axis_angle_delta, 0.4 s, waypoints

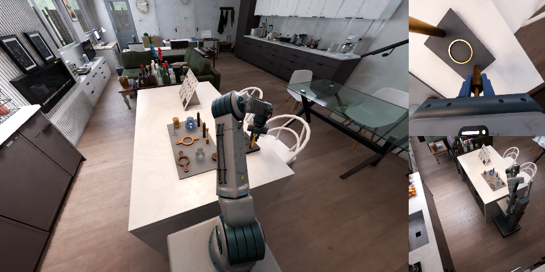R 498 -380 111, 0 0 -100, -61 -79 0, 22. Base. Head -19 42. Camera 4 122 714, 70 -24 -67, -32 -95 0

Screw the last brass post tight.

position: 0.0 0.0 0.4; rotation: -0.04 -0.13 -0.99 4.7; gripper: 3.9
base: 0.0 0.0 0.0
